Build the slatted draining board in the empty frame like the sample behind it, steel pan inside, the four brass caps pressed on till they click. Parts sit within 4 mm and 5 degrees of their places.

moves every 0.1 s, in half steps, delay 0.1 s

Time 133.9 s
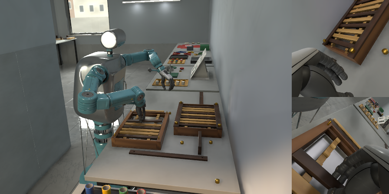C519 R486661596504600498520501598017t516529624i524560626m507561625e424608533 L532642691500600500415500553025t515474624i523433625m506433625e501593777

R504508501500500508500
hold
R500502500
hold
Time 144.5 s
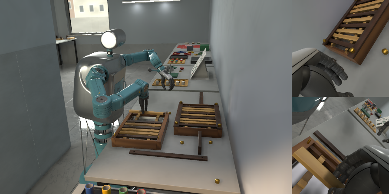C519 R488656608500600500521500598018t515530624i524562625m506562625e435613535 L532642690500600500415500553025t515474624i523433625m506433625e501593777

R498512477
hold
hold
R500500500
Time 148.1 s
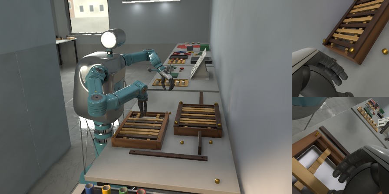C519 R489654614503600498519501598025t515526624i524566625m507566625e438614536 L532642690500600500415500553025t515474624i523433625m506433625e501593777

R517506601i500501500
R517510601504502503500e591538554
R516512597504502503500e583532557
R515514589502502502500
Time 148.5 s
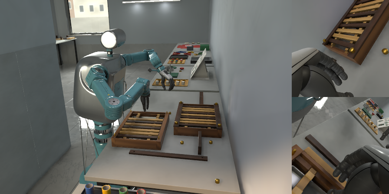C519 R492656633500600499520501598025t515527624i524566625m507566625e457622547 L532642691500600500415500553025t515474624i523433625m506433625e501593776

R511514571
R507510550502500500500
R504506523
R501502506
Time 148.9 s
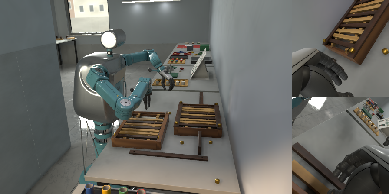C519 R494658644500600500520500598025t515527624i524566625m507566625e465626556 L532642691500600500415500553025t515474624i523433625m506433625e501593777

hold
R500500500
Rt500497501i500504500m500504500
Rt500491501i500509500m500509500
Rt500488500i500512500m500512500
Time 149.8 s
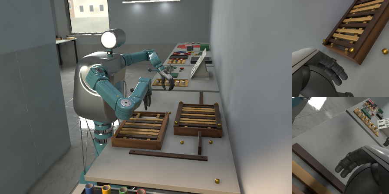C519 R494658644500600500520500598050t515514624i524579625m507579626e465626556 L532642691500600500415500553025t515474624i523433625m506433625e501593777

hold
R502502502
R510512514
R517524526
R522536533
R522542533500502498500
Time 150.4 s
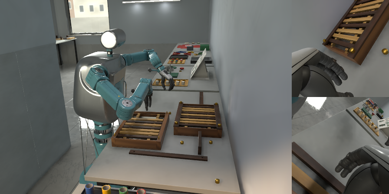C519 R496662648500600500520500598050t515514624i524579625m507579626e468629560 L532642691500600500415500553025t515474624i523433625m506433625e501593777

R514538521
R506530509
R502524502
R502516498
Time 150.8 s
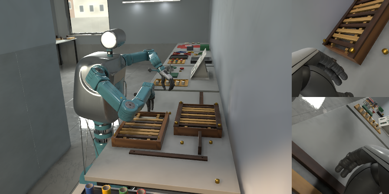C519 R499670652500600500521500598050t515514624i524579625m507579626e468633563 L532642690500600500415500553025t515474624i523433625m506433625e501593777

R509508498
R519508498
R531506498
R539506497t497501500
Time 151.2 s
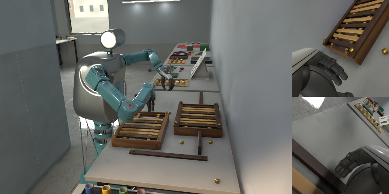C519 R503670652500600500521500598051t518514624i524579625m507579626e469632564 L532642691500600500415500553025t515474624i523433625m506433625e501593777

R545506499t496501500
R547506499
R543506498t495501500
R539506497
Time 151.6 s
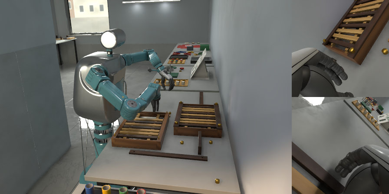C519 R511670652500600499521501598051t517514624i524579625m507579626e473631567 L532642691500600500415500553025t515474624i523433625m506433625e501593777

R533506498t495502500
R527504497
R520496494
R516488489
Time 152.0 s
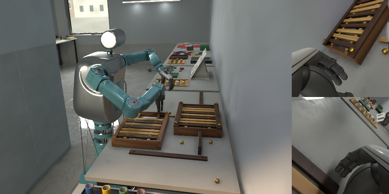C519 R517670651500600499521501598049t514515624i524579625m507579626e475630569 L532642691500600500415500553025t515474624i523433625m506433625e501593777

R523486478t500500501
R528492469t502499500
R528498469t503499500
R523500476
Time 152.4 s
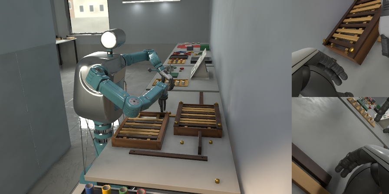C519 R522668647500600500521500598049t513515625i524579625m507579626e475629567 L532642691500600500415500553025t515474624i523433625m506433625e501593777

R513500486
hold
hold
hold
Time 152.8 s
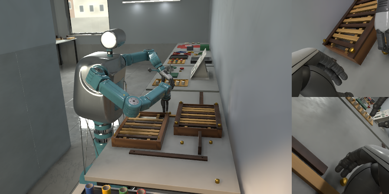C519 R524668644500600500521500598050t515514625i524579625m507579626e475628567 L532642691500600500415500553025t515474624i523433625m506433625e501593777

R483496503
R464490505
R444488507e484496477
R429488511
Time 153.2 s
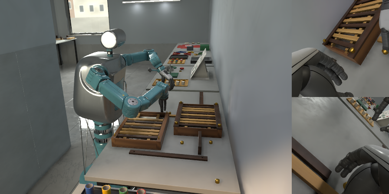C519 R517667645501600500521500598050t515514625i524579625m507579626e472628564 L532642691500600500415500553025t515474624i523433625m506433625e501593777

R416488512
R410488513
R415488510
R425490510
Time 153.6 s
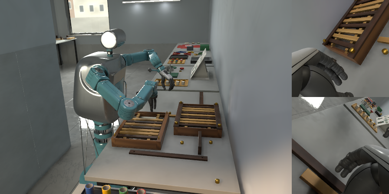C519 R497664648501600500521500598050t515514625i524579625m507579626e467629559 L532642691500600500415500553025t515474624i523433625m506433625e501593777

R441492509
R456494506
R475496503
hold
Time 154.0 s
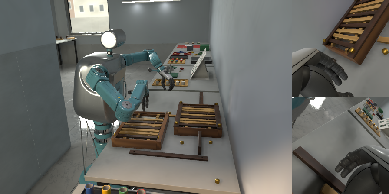C519 R489662649501600500521500598050t515514625i524579625m507579626e465630558 L532642691500600500415500553025t515474624i523433625m506433625e501593777

hold
hold
hold
R517498495t500503500i500497500m500497500
R537496487t500505500i500495500m500495500
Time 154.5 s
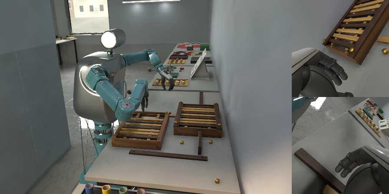C519 R492662648501600500521500598047t515516625i524578625m507578626e465630558 L532642691500600500415500553025t515474624i523433625m506433625e501593777

R555492480t500505500m500495500
R566490476t500505500i500495500m500495500
R570490475t500504500i500495500m500495500
R566492474t500504500
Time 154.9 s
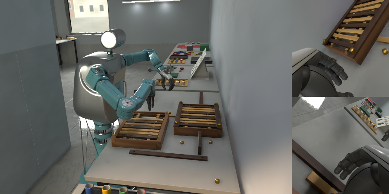C519 R505660643500600500521500598035t515521625i524571625m507571626e468627558 L532642691500600500415500553025t515474624i523433625m506433625e501593777

R551500479500500500500t500505499i499498500m500497499
R533508488t501515497i499493499m500492498
R517506495t500503500i500498500m500498500
Rt500497501i500501501m500502501
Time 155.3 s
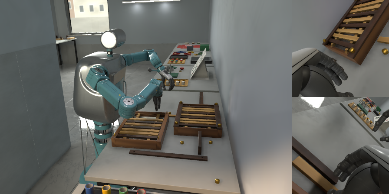C519 R512661641500600500521500598022t516530624i524567625m507566625e469626559 L532642691500600500415500553025t515474624i523433625m506433625e501593777

R500500500i500503500
Ri500502500
R502502500
R518508501
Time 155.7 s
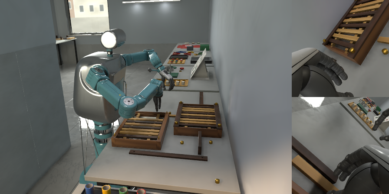C519 R512661641500600500521500598031t515524625i524570625m507570626e469626559 L532642691500600500415500553025t515474624i523433625m506433625e501593777

R536516501
R551524502
R555532502
R540538504498498500500
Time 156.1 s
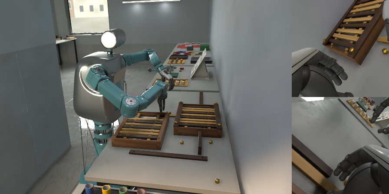C519 R523667641500600500521500598031t515524625i524570625m507570626e473627564 L532642691500600500415500553025t515474624i523433625m506433625e501593777

R520538502
R506530501
R500522498
R500512500
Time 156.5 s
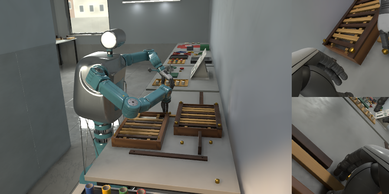C519 R524673641500600500520500598031t515524625i524570625m507570626e473630566 L532642690500600500415500553025t515474624i523433625m506433625e501593777

hold
hold
Rt499504500i500498500m500497500
Rt500507500i500495500m500495500
Rm500495500
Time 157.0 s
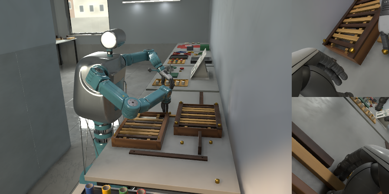C519 R524673641500600499520501598027t515526625i524568625m507567625e473630566 L532642691500600500415500553025t515474624i523433625m506433625e501593777

Rt500506500i500495500m500495500
Rt500506500i500495500m500495500
Rt500506500i500495500m500494500
Rt500505498i500499499m500498499
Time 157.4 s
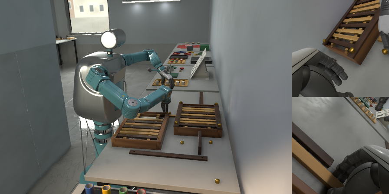C519 R524673641500600499520501598019t515529626i524563626m507562626e473630566 L532642691500600500415500553025t515474624i523433625m506433625e501593777

Rt500510497i499498499m500497498
Rt501515495i499495498m499495497
Rt501515495m499494497
Ri499493498m499493497
R500498500t501514496
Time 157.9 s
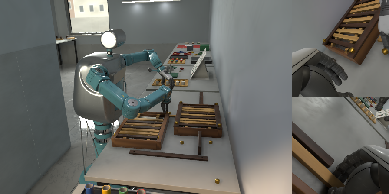C519 R524673641500600499520501598017t515531624i524563625m506563625e473630566 L532642691500600500415500553025t515474624i523433625m506433625e501593777

R500492500
R500482500e503486494
R500476500
R500470500
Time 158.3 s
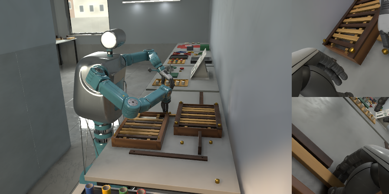C519 R524671641500600499520500598017t515531624i523563625m506563625e474628565 L532642691500600500415500553025t515474624i523433625m506433625e501593777

R500470500
R500480500
R500492500
hold
